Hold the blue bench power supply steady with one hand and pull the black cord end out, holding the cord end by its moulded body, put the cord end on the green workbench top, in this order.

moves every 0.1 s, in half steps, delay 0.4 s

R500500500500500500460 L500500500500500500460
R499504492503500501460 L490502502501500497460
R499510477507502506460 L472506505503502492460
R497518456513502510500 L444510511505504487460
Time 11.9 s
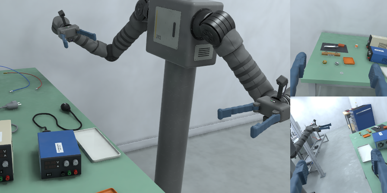C521 R433589647555510417417519448124e459623739 L570603478413516453453504588124e634625586

R494524435516502513460 L418514517507506482460
R492528419519502514464 L396516522509506479460
R491532406520504516500 L380516525509506479460
R489534398520504516500e455492439 L371516529509506479478e497488441
R489534392520506516500e453492429 L366514528509506479500
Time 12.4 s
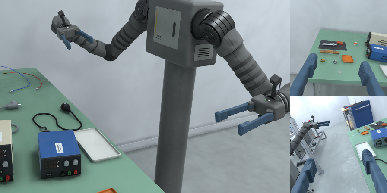C521 R432591642554515417416519449084e458622738 L564605480413522455455504589083e634624585

R487534388520506516500e454490422 L365514529509506479500
R488534385520506516500e453486420 L365512529509506479500
R488534385520506517500e453482415 L365512531509506479500
R488534385520504516500e456478410 L365512529510508478500
R488532385520504517500e460476406 L366514528510508478500
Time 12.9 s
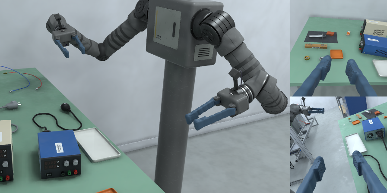C521 R430598621550533420413517453056e447620728 L537608485416538461459505591030e635621575

R487532386520506516500 L366512528510508478500
R488532385520506517500 L367514530509506479500
R488534385520506517500 L367512530509506479500e400444377
R489532387520504516500 L370514527509506479500e389442386
R489532392520504516500 L376514524509506479500
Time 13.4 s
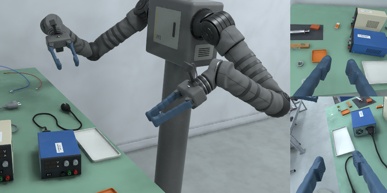C521 R428605597544550425411514457056e437615710 L508611492421553468465505594030e627614551

R488532394520504516500 L378514524509506479500
R489536392520506516500 L374516525509506481500
R488538390520506516500 L368516527509508481500
R490542389520506516500e513456386 L365520531509508481500e335484470
R491544391520504517500e521454385 L364522532509508479500e342462471
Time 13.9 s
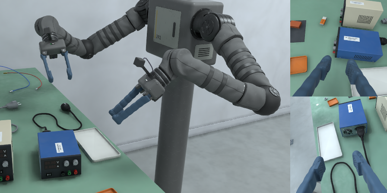C521 R425612573536565433409510461056e431608688 L481614498430567474470504595030e606602525

R492548395519504518500e529454384 L365526531509508479500e349444477
R494550403518504516500 L372532526509508479500e356442487
R496552415517504515500e534452405 L384538523509506481500e369446499
R500552433514504513500e530456422 L403542517508506483500e391464509
R499550452511504511500 L429544513505504487500
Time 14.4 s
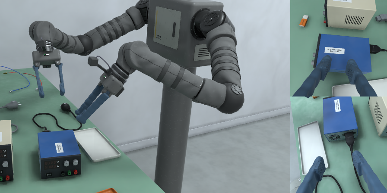C521 R422621550527578443407506464056e431598665 L453619504440578482474502597030e573599516

R501540471508502508500 L457538507503504492500
R500524485504502505500 L478524505
hold
hold
hold
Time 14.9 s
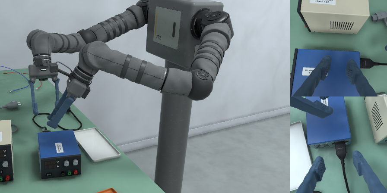C521 R421631535518586452406501466056e438587645 L432627508450586489478500598030e547589516

hold
R498510496 L493512499
R500522494 L487522499
R501534487 L482536499e486504508
R504538483 L482540499e489500505
R506542478 L487542499
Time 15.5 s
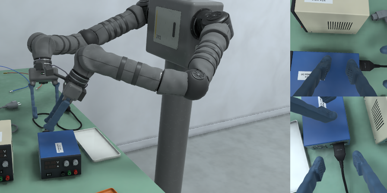C521 R421633534516587453406500467056e439587642 L430629508451586489479500598030e544590517

R506544478 L493538499
R508540477 L498538501
R507536480 L503538503
R506528484 L506538504
R503522488 L507544506
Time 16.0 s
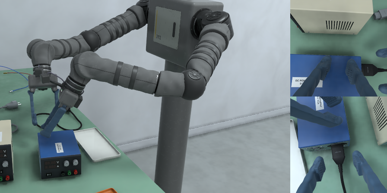C521 R422640531517587453406500467056e443587639 L427636508451587489479500598030e541590519

R501514493 L509546505
R500508496
hold
R497504499500500500460
R497502499500500500460 L507546506
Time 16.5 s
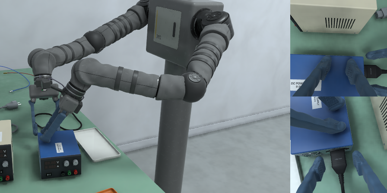C521 R423647527517587453406500467056e448586633 L427639508449585489479500598030e542593519

R497502499500500500460
hold
R499502498500500500460
hold
hold
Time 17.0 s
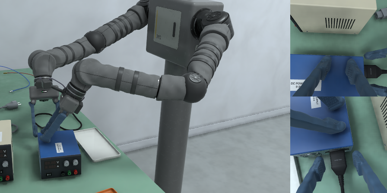C521 R423648527516587453406500467051e449586633 L427639508449585489479500598030e543593519

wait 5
R498504496
hold
hold
hold
R492502506 L509546501
R489502515 L510546498
R485502521 L511546495
R484502524 L512546493
R482502529 L514546492
R481502532 L514546492501500493500
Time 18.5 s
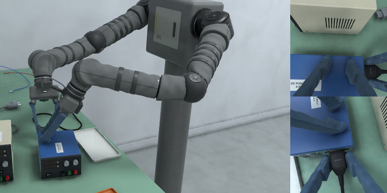C521 R423648527516587453406500467028e449586633 L427639508449585489479500598030e543593519

hold
hold
R484504520
L512546493
hold
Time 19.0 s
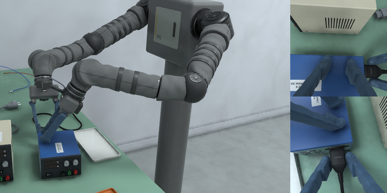C521 R423647529517586451406499467029e446589636 L427639508448585490480500598030e543593519

hold
R492502508504502500517 L510548498
R497502499 L510548502
R500502489 L509550505
R502504480502500499490
R502504480500500500490
R503504486500500500460
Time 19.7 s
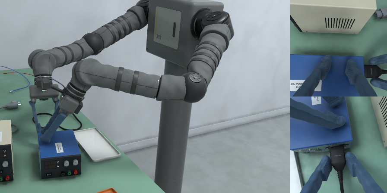C521 R423647529517586452406500467029e446589637 L427639508449585490480500598029e543593519

R498504496501500502460
R497502497501500502460
R497502497500500500470
hold
hold
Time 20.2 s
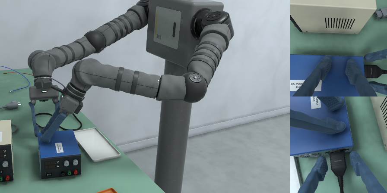C521 R423648527517586452406500467040e449586633 L427639508449585489480500598029e543593519

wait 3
R492502506500492500500 L511548500
R488502512500488500500 L513548495
R488502514500502500500
R492500517501518502500
R489502515503508501500 L515548494
R487502514502490499500
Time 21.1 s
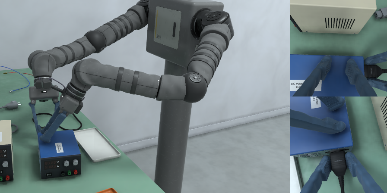C521 R423648527517586453406500466028e449585632 L427639508449585489480500598029e543593519

R487502514502496499500
R490502517503514501500
R489502515503506501500
R485502515502488499500
R485502515502494499500
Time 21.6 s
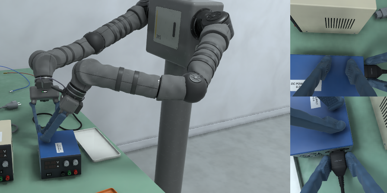C521 R423648527517586452406500466029e448587633 L427639508448585490480500598029e543593519

R490502517503512501500
R488502518503506501500 L513548495
R485502515503490501500
R485502517502496499500
R490502517503512501500
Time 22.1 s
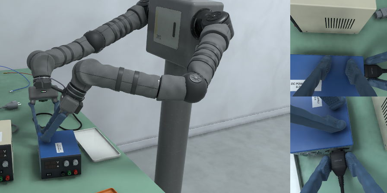C521 R423648527518586452406500465029e448586633 L427639508448585490480500598029e543593519

R488502518503506501500
R485502515503488501500
R485502515504496498500
R492502512503514501500
R492502512503516501500
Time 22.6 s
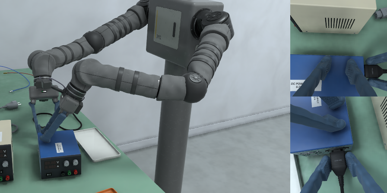C521 R423648528516586452405500468029e446588635 L427639508448585490480500598029e543593519

R489502511501502502500
R488504507500492500500
hold
R499502498
hold
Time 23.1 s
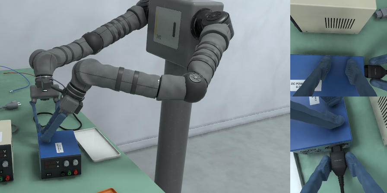C521 R423648530514586452404500471028e445589638 L427639508449585490480500598029e543593519

hold
R499502498
hold
hold
hold
hold
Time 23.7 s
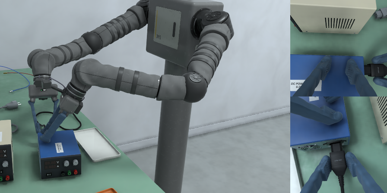C521 R421648531516586452406499467028e444589638 L427639508448585490480500598029e543593519

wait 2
R496502506 L511544495
R492506517502500499500 L509538496
R488522529510500502500 L507530497
R488540533515500505500 L506522498
R493550525518500507500 L504516498
R495550515518500506500 L502512499
R499532507512500503500 L502510499
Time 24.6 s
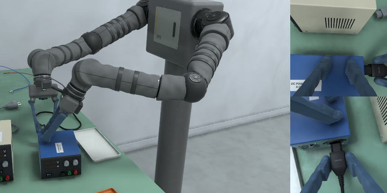C521 R421648532516587453405500467028e443589639 L427639508449585490480500598029e543593519

R499516503
hold
hold
hold
hold
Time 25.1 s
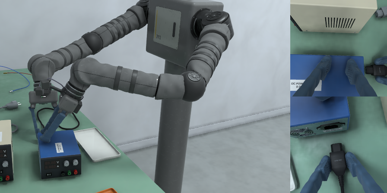C521 R420657537513592462406500467028e445588637 L427639508450586490480500598030e542592519

R499506503501500502518
hold
hold
R500504500
hold
